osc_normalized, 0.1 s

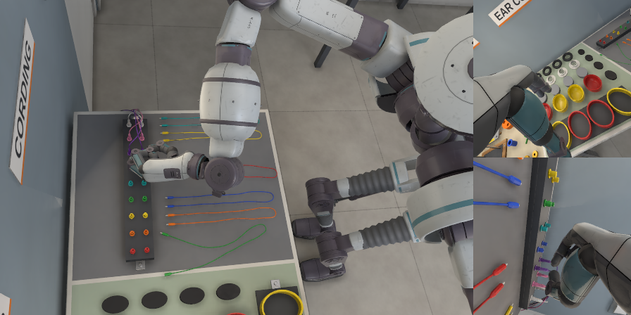R 803 -96 63, 39 -82 -42, 91 41 4, 1, tips 23 43 133, 27 74 136, 9 55 84. L 435 518 253, 0 0 -100, -100 0 0, 119, tips 21 14 152, 30 -130 154, 6 -130 154. Base. Camera 805 437 1068, -22 -44 -87, -98 11 19

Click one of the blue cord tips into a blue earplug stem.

[-0.035, 0.036, 0.003, 0.117, 0.035, -0.133, 0.97, 0.000, 0.000, 0.000, 0.000, 0.000, 0.000, 0.000, -0.003, 0.022, 0.000, 0.000, 0.000, 0.000, 0.000, 0.000, -1.00, 0.000, 0.000, 0.000, 0.000, 0.000, 0.000, 0.000, 0.000, 0.000, 0.000, 0.000, 0.000]
